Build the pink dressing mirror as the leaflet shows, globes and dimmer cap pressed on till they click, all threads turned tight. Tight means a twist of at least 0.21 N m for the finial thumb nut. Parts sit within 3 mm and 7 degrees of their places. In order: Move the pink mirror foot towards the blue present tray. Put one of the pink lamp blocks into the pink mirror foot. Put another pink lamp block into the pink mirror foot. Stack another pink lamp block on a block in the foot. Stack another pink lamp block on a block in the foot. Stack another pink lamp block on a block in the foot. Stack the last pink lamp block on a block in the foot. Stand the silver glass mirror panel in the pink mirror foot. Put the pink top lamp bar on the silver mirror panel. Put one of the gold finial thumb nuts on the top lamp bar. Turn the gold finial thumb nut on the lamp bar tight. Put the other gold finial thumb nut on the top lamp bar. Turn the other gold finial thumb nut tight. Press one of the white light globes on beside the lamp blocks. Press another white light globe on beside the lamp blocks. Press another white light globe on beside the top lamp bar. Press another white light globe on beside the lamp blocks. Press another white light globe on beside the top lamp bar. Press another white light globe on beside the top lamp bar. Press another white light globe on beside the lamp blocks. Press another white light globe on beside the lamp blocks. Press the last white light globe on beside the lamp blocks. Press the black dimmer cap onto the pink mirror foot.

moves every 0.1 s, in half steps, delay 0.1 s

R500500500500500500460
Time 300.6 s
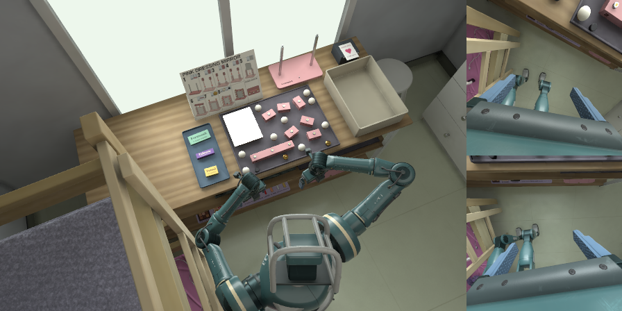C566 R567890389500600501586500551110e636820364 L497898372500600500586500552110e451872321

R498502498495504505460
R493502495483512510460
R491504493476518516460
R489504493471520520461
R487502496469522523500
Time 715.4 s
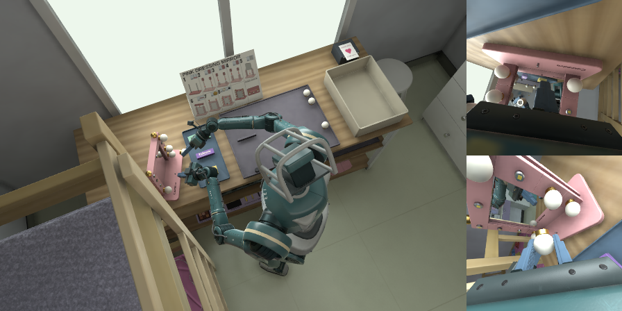C566 R412915440427550454504571571034e528889464 L404931416420557519477500403000e466902333

hold
hold
R489478481
R476452459
R468434444
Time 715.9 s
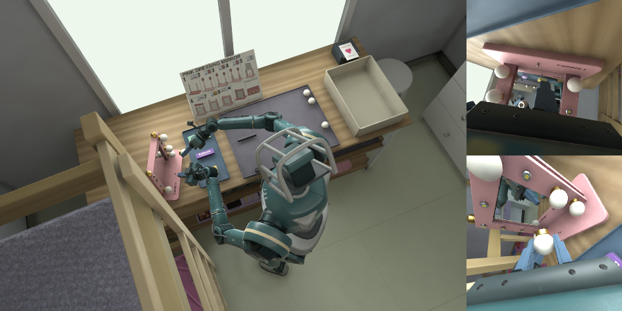C566 R412911437427550454504571571034e528888465 L404931416420557519477500403000e466902333

R465428440
R465424436
R464424434e449466485
R464430430e447466479
R464438428e445470471 L500500500
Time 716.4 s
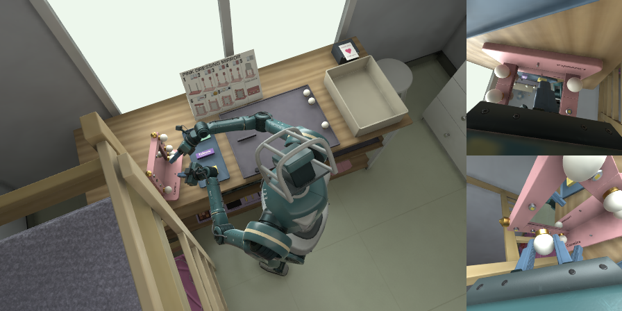C566 R402892420427550455505571571034e516881462 L404931416420557519477500403000e466902333

R466450434e451476467
R472462445e462478471
R485478468498500502500
hold
R500500500
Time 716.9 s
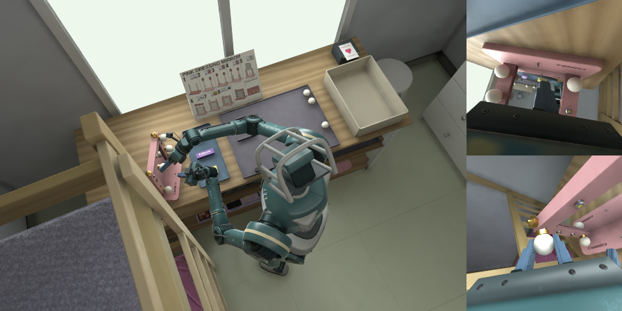C566 R395881406426550454504571570034e504875455 L404931416420557519477500403000e466902333

hold
L498502500
L488520500
L476538501500500498500
L472546500
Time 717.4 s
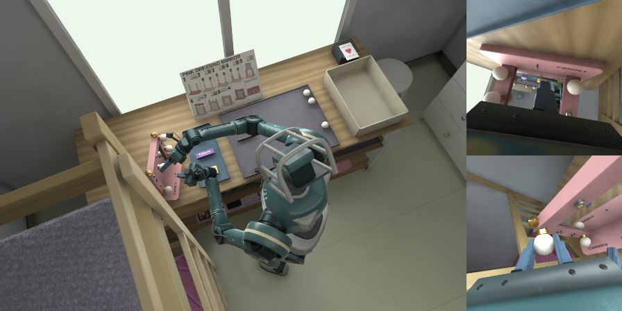C566 R395881406426549454504571570034e504875454 L402934416420557519477500403000e466902333

L474546502
L484544502
L494542501
L500544500
L501558496500498498500
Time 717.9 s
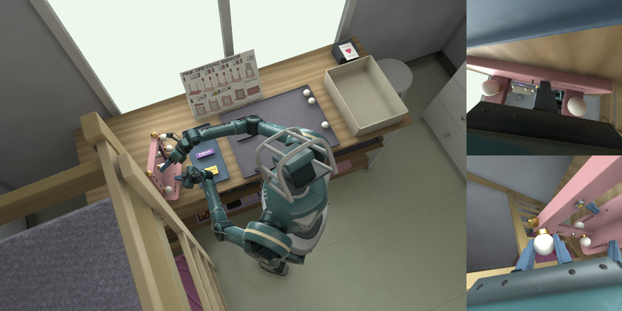C566 R395881406426549454504571570034e504875454 L397943417419556520477501403000e466901336

L503562490
R494508503500500498500
hold
hold
R486524484
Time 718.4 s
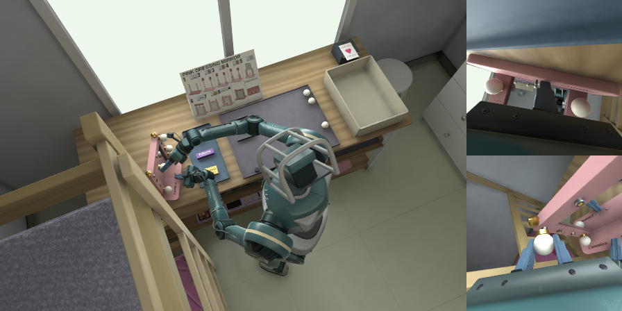C566 R396881406426550454504571570034e504875454 L397943418417552522476502403000e467900338

R477544467500498498500
R471548466
R467534479
R468520490
R471510498
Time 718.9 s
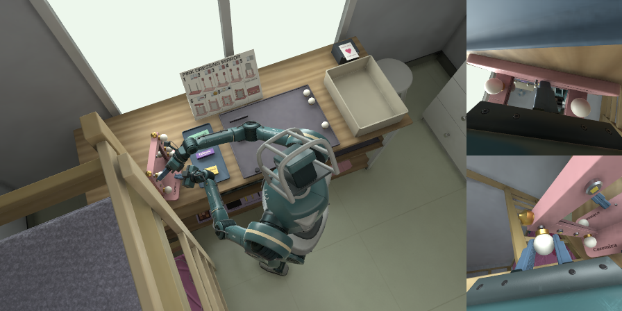C566 R391889398427550453504571570034e501877448 L397943418417551522476502403000e467901338

hold
R490504503
hold
hold
R482504505
R475502506
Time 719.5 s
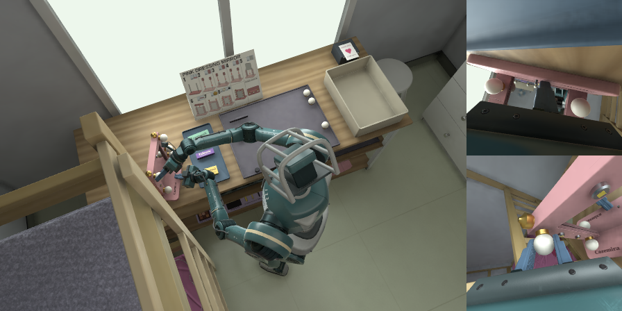C566 R389889398427550454504571571034e499876446 L397943418417551522476502403000e467901338

R471502506500502500500
R467500507
R467500509
R467500509
hold
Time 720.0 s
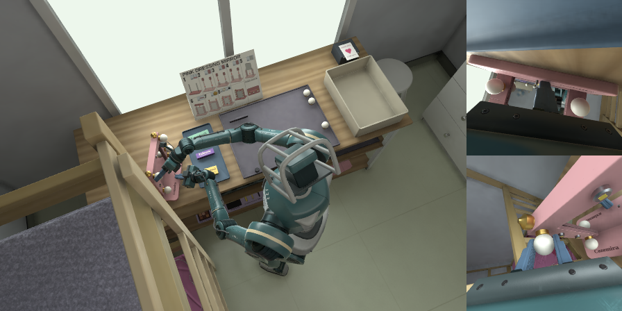C566 R387889398428552453505571571034e497875444 L398943418417552521476502403000e467901338

hold
hold
R492504503
R500506500
R502508498
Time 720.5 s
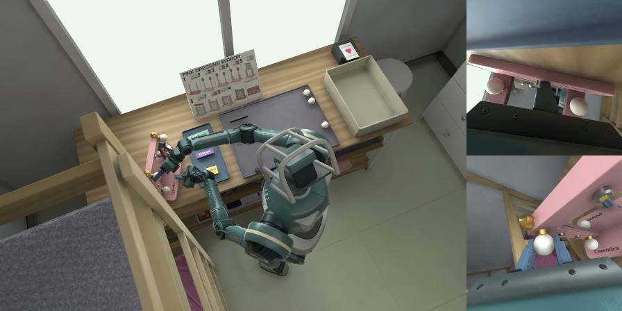C566 R386889398427551454505571571034e497874443 L397943418417552522476502403000e467901338

hold
hold
hold
R504508497
R506510497
hold
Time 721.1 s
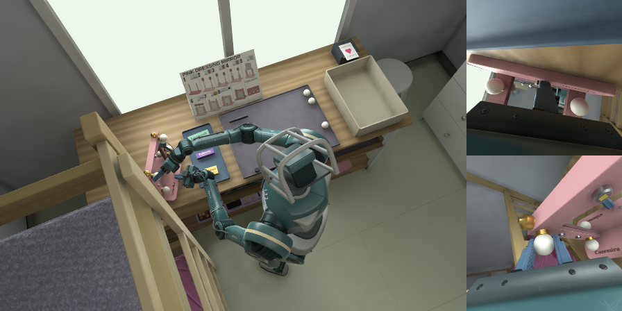C566 R386889398426550455505571570034e497875444 L397943419417551522476502403000e467901338

hold
hold
R498508500
R494504503500496498515
hold
hold
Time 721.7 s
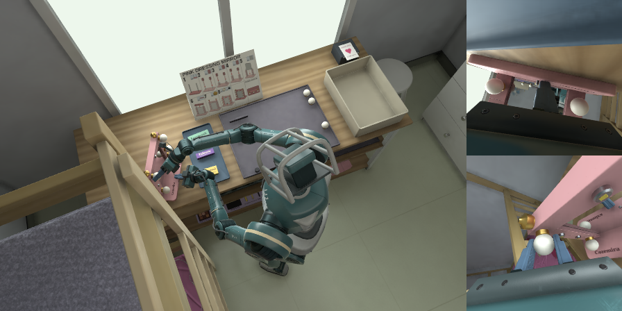C566 R386889398427551454505571571039e497875443 L397943418417551522476502403000e467901338

R494506503500500500500
R497504505
R519490518
R543476534500500498505
R564476549493504493500e550508568
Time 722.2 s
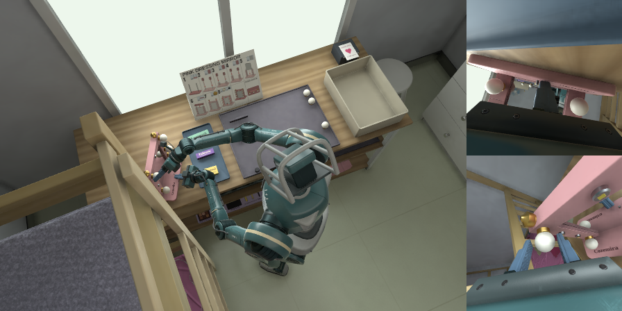C566 R389888399427550454504571571049e499876446 L397943418417552522476502403000e467901338

R577486558484508488500e565514572
R583498561478510485500
R583504559475510483500
R585506559475512481500
R587506558473512480500
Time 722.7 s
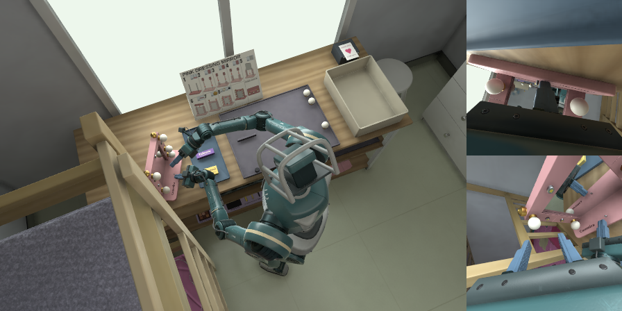C566 R411883414428550452516579560054e517880464 L397943418417552522476502403000e467901338

R587508558473512480500
R587510556473514480500
R589510554475514477500
R590512552475514477500e600482536
R590512550475514477500
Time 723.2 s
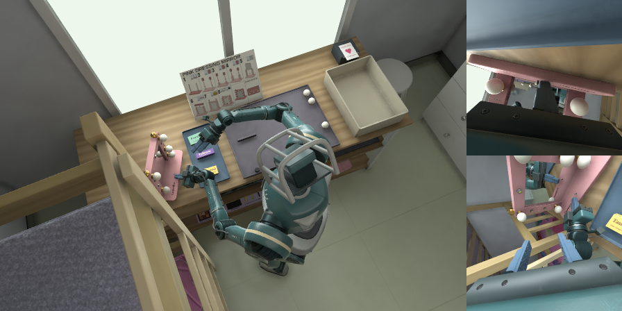C566 R436883429431551449537586536054e542882475 L397943418417552522476502403000e467901338

R592514549474516475500
R594516547474516475500
R593518545474516475500
R593520543474518475500
R592522539475518477500
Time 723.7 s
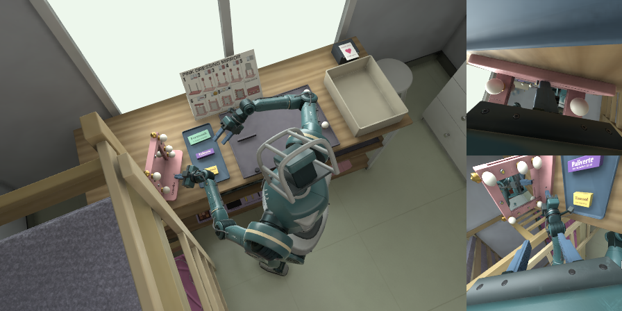C566 R463886441434554448558581510054e572872482 L397943418417552522476502403000e467901338

R579520531479514479500
R562518521483510482500
R553518519486510484500e522348497
R564524523485514482500e516366484 Le506506501
R579526531483518478500e528398470
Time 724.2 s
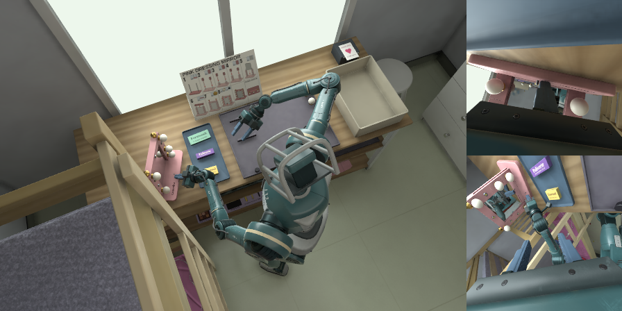C566 R485891448437555446571569488054e590837483 L397943418417552521476502403000e467900338

R591532529480520477500e539434462
R594534525478520475500e547462463
R596540519478520475500e551482462
R593544515480520475500e549488463
R592548511482520474500e542490466
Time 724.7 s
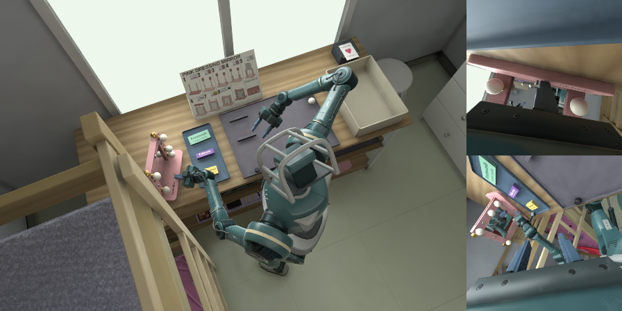C566 R508897454438559448578552465054e601819473 L397943418417552521476502403000e467901338

R592550511482520474500e534490469
R592552509484520476500e528492472
R592554507484520476500e529498474
R592554505487520478500e531506473
R589558503487520478500e533516473
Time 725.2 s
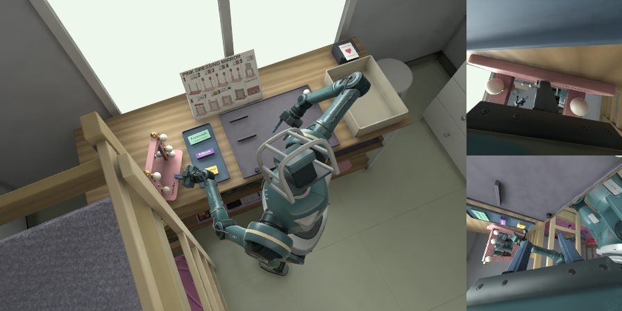C566 R537911457441564451577525441054e611818464 L397943418417552522476502403000e467901338

R587560500487522478500e533522473
R585562498489522479500e534528471
R579556499491520481500e534530469
R566550499492516483500e530530471
R542534498494510489500e520522481
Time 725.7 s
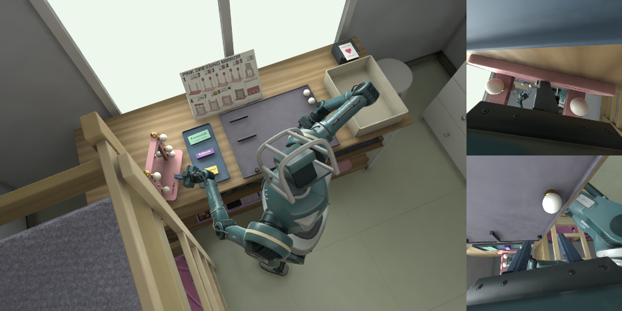C566 R562927457443569455566505425054e620824456 L397943418417552522476502403000e467901338

R514514500497504494500
hold
hold
hold
hold
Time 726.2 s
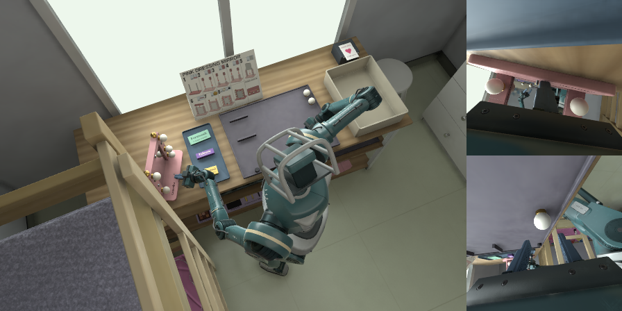C566 R568931456445571456562500422054e623827454 L397943418417552521476502403000e467901338

R492502503
R490502503
R491502505
R492500503
hold
hold
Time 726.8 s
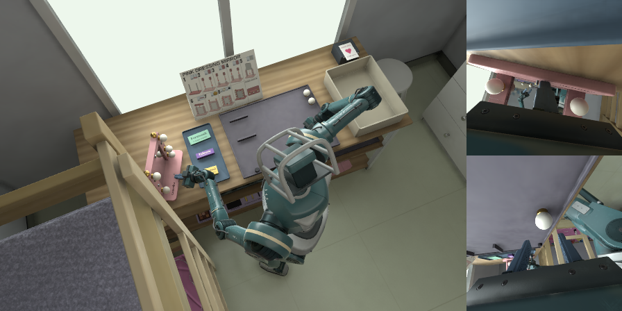C566 R567931457445571456562500422054e623827454 L397943418417552521476502403000e467901338

R497522496e504520499
R497542492e506538501
R493544493e503538506
R491538493e497530510
R491536493e499532506
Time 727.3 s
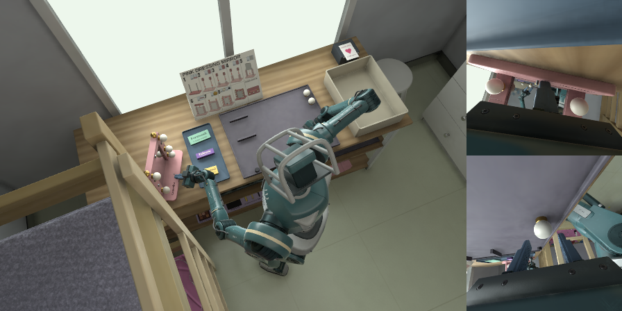C566 R567938455444570456562500422054e623833455 L397943418417552521476502403000e467901338

R489534495500500498460e504530499
R492522499500500498460
R494510503500500498460
R496504503500500498460
hold
